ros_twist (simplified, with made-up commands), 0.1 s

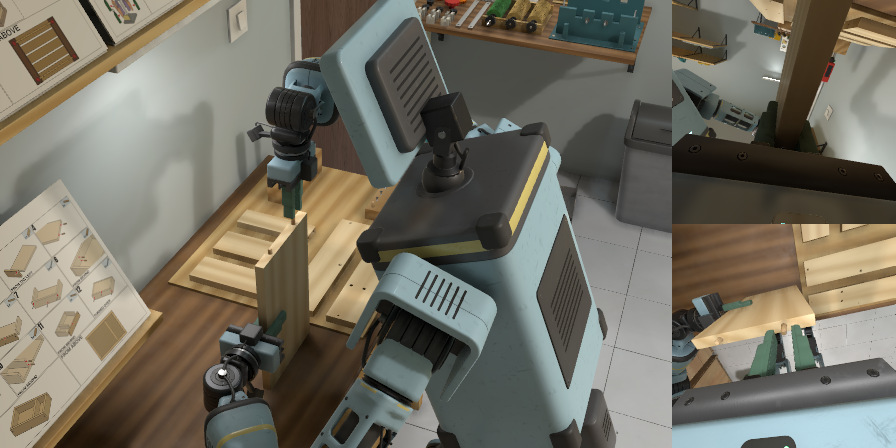R 387 -23 347, 1 0 -100, -1 -100 0, 20. L 387 72 154, -1 -100 1, 100 -1 0, 18. Base. Camera -205 1207 1281, 31 -75 -58, -92 -38 0

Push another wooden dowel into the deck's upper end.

right_twist: {linear: {x: -0.001, y: 0.000, z: 0.007}, angular: {x: 0.00, y: 0.00, z: 0.00}}
right_gripper: {position: 0.020}
left_twist: {linear: {x: 0.000, y: 0.000, z: 0.000}, angular: {x: 0.00, y: 0.00, z: 0.00}}
left_gripper: {position: 0.000}
cmd_vel: {linear: {x: 0.000, y: 0.000}, angular: {z: 0.00}}
